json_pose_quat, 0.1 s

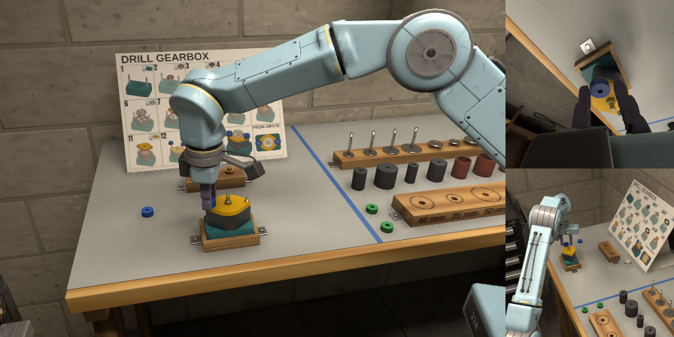R 685 -72 98, 0 0 -100, 6 -100 0, 30. Base. Camera 505 486 506, 15 -85 -50, -98 -18 1
{"arm": {"position": [0.685, -0.072, 0.098], "rotation": [0.000, 1.000, 0.028, 0.000], "gripper": 0.030}, "base": [0.000, 0.000, 0.000]}

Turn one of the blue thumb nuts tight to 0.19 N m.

{"arm": {"position": [0.678, -0.074, 0.098], "rotation": [0.000, 0.965, 0.264, 0.000]}}
